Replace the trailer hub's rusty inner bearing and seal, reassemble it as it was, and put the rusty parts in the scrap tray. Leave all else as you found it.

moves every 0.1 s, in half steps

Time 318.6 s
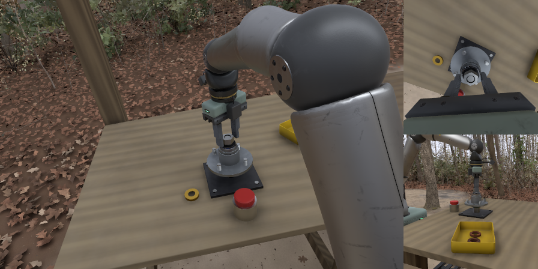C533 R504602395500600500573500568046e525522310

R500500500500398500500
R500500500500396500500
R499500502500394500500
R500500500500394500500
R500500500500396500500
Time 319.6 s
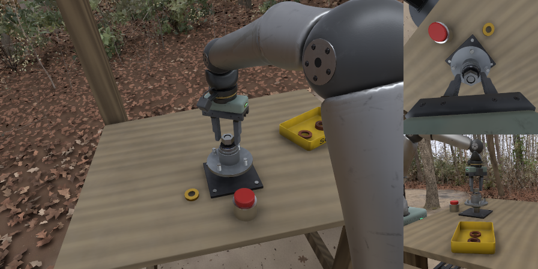C533 R504602395500600500407500538046e534522313

R500500500500394500500
R500500500500394500500
R500500500500396500500
R500500500501396498500
R500500500500394500500
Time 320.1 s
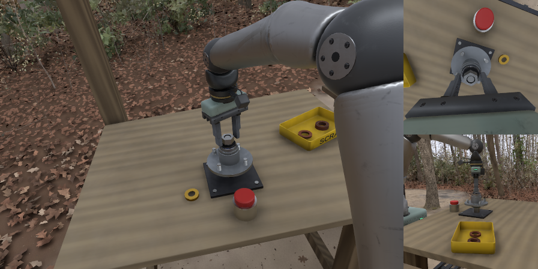C533 R504601395500600500419500442046e538523314

R500500500500394500500
R500500500500396500500e522504510
R500500500501396498500
R502500501501396498500
R498500499500396500500
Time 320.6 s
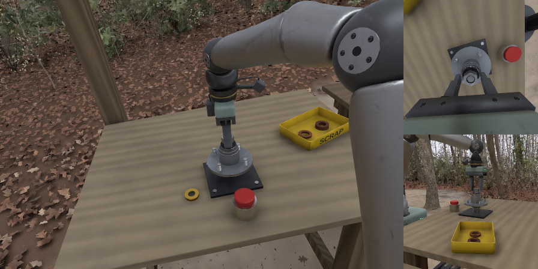C533 R504601395500600500505500400046e544524316

R500500500500396500500
R500500500500394500500
R498500499500394500500
R500500500501402498500
R500500500500440500500
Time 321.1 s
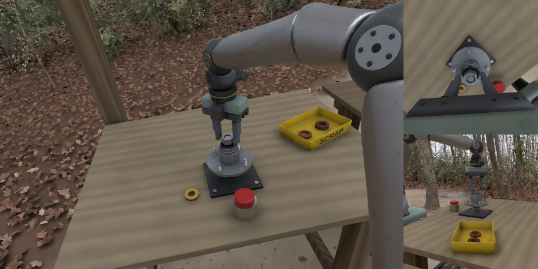C533 R504601395500600500581500441046e549525319

R500500500500480500500
hold
hold
R500500500500502500474
hold
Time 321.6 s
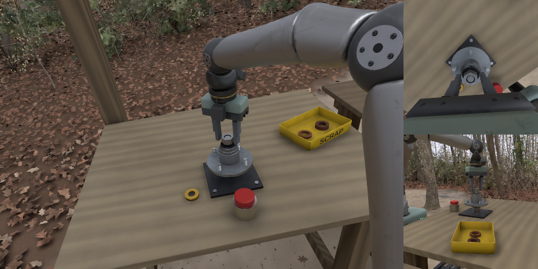C533 R504601395500600500586500448031e549525319

R500500500500500500500
hold
R500500500500508500500
R500500500500544500500
R500502500500584500500
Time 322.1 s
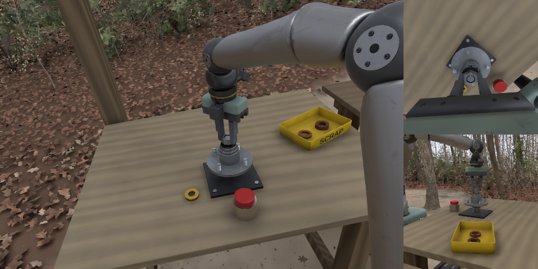C533 R504601395500600500571500430029e548525319

R500502500500602500500
R500502500499604502500
R500502500499604502500
R501502498500606500500
R501502498500606500500e490498493
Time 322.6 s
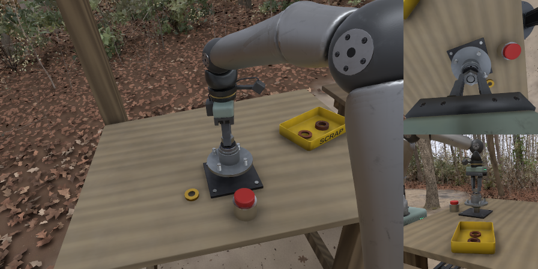C533 R504601395501600500489500401029e542523316

R501502498499606502500
R501502498499604502500
R501502498500604500500
R501502498500606500500
R501502498502606501500
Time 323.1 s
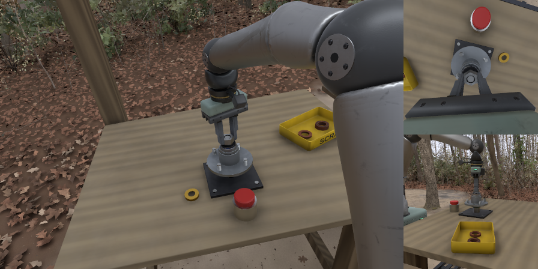C533 R504602395500600500406500465029e538523315

R501502498502606501500
R501502498500606500500
R501502498500604500500
R501502498500604500500
R501502498500606500500
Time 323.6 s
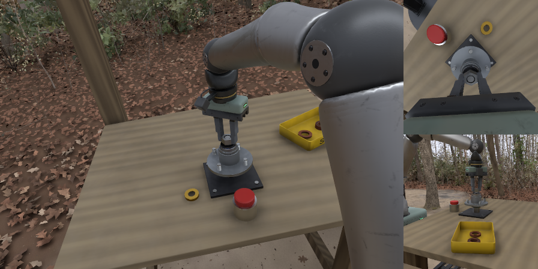C533 R504602395500600500421500561029e534522313

R501502498500606500500
R501502498502604501500
R500502500502604501500
R500502500500606500500
R500502500500606500500
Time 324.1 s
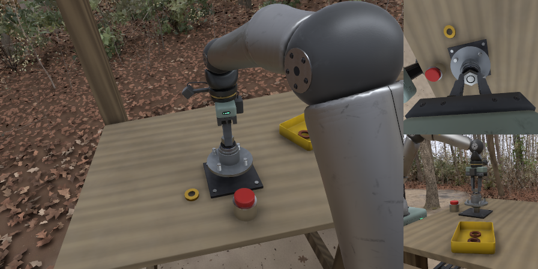C533 R504602395500600500509500600029e529522311

R500502500502606501500
R500502500502604501500
R500502500500604500500
R500502500500598500500
R500502500500560500500
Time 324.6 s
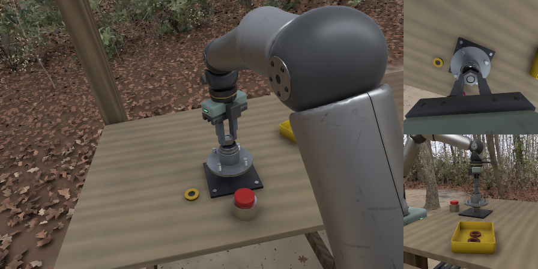C533 R504602395500600500586500552029e525522310

R500502500500520500500
hold
hold
R500502500500500500517
hold
hold
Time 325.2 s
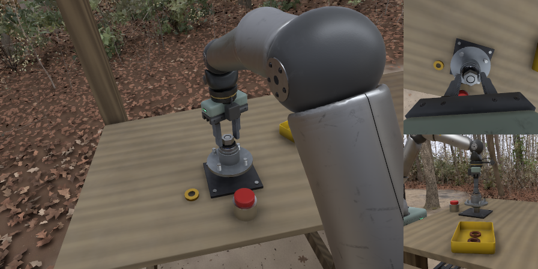C533 R504602395500600500588500548046e524523310

hold
R500498500502492501500
R500498500500454500500
R500500500500414500500
R500502500500398500500e523498505
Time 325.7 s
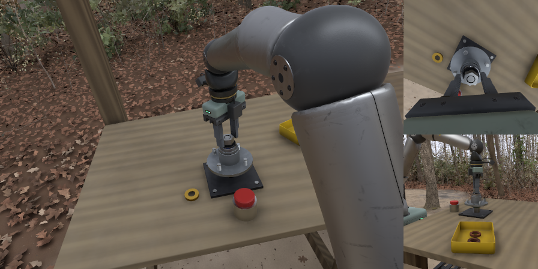C533 R504602395500600500566500575046e526522310

R500500500500396500500
R500500500500396500500
R500500500500394500500
R500498500500396500500
R500500500500396500500
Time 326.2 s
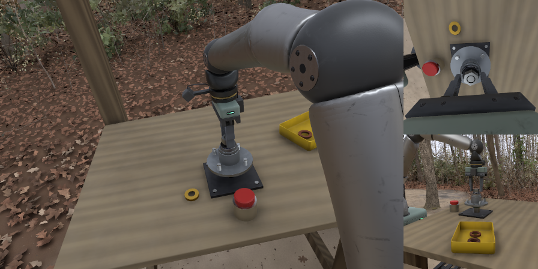C533 R504602395500600500473500596046e531522312

R500500500500394500500
R500500500500394500500
R500500500500396500500
R500500500500396500500
R500500500500396500500
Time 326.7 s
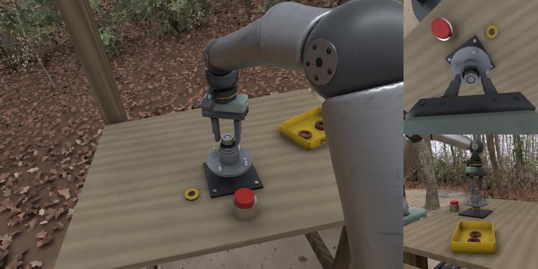C533 R504602395500600500404500528046e535522313

R500500500500394500500
R500500500500394500500
R500500500501396498500
R500500500500396500500
R500500500500396500500
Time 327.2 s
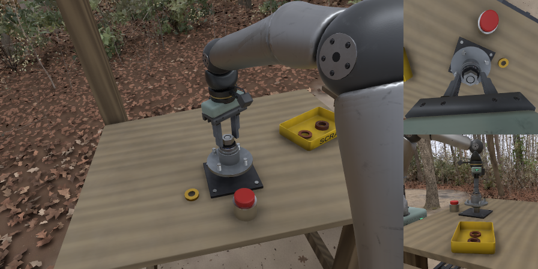C533 R504602395500600500425500434046e539523315

R502502501500396500500e524504511
R500500500500394500500
R502500501500394500500
R498500499501394498500
R500500500501396498500
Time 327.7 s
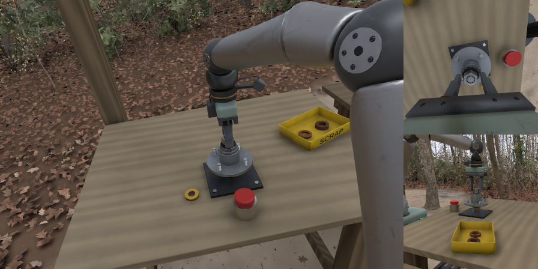C533 R504602395500600500516500401046e545524317

R500500500500396500500
R500500500500394500500
R500500500500402500500
R500500500500440500500
hold
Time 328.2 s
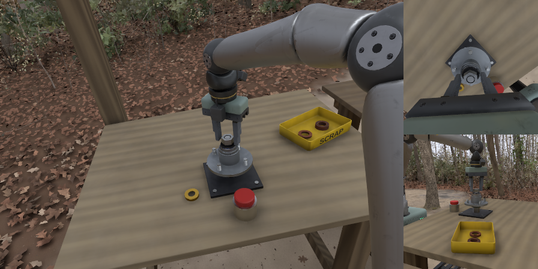C533 R504602395500600500585500448046e549526319

hold
hold
R500500500500500500474
hold
hold
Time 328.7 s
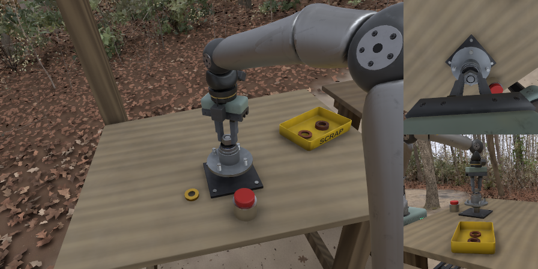C533 R504602395500600500586500449029e549526319

hold
R500500500500524500500
R500500500500568500500
R500502500500596500500
R500502500500604500500
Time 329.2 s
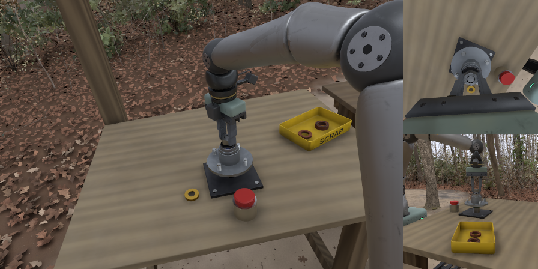C533 R504602395500600500548500412029e547525318

R500502500500604500500
R501502498500604500500
R501502498500606500500
R501502498499606502500
R501502498499604502500
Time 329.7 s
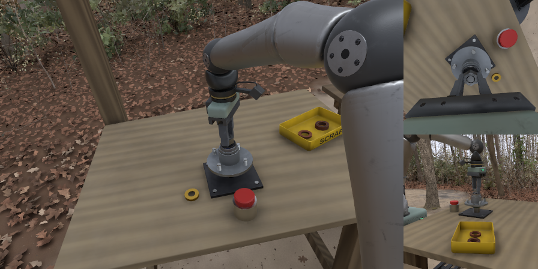C533 R504602395500600500451500413029e541523316

R501502498500604500500
R501502498500606500500e489498495
R501502498500606500500
R501502498500604500500
R501502498500604500500
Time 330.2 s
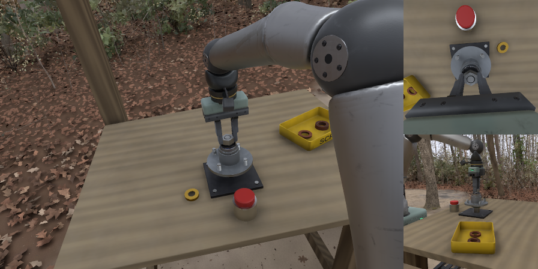C533 R504602395500600500400500495029e537523314

R501502498500606500500
R501502498500606500500
R501502498500604500500
R501502498500604500500
R501502498500606500500
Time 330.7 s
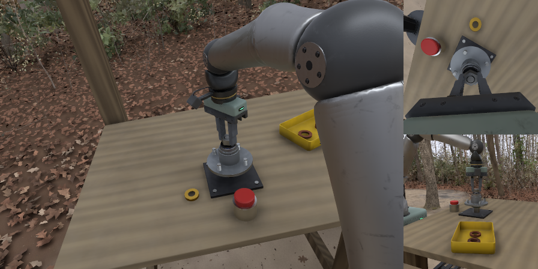C533 R504602395500600500434500575029e532522312

R500502500500606500500
R500502500500604500500
R500502500502604501500
R500502500502606501500
R500502500500606500500
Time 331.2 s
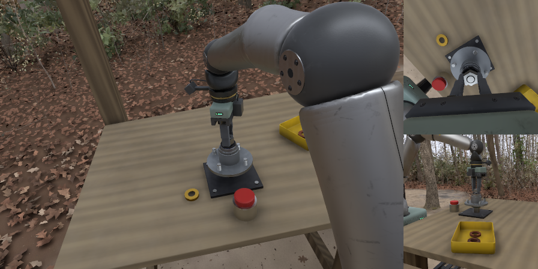C533 R504602395500600500538500592029e528522311

R500502500500604500500
R500502500502604501500
R500502500500580500500
R500502500500538500500
hold
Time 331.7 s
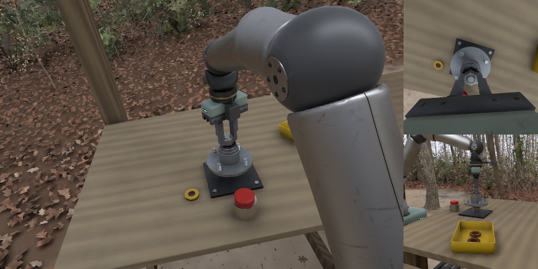C533 R504602395500600500587500549029e524522310

hold
R500502500500500500517
hold
R500500500
hold
R500500500500492500500e510498499
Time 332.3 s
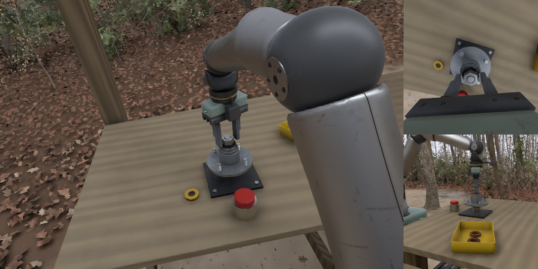C533 R504602395500600500587500548046e524522310

R500500500500456500500
R500500500500416500500
R500500500500398500500
R500500500500396500500
R500498500500396500500
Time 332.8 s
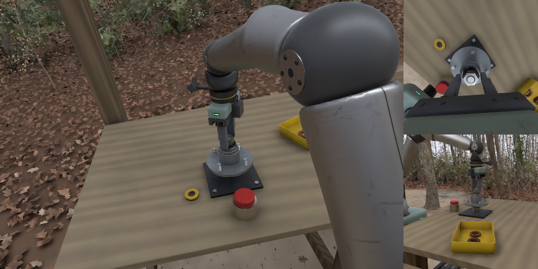C533 R504602395500600500532500595046e528522311

R500498500500394500500
R500500500500394500500
R500500500500394500500
R500500500500396500500
R500500500500396500500
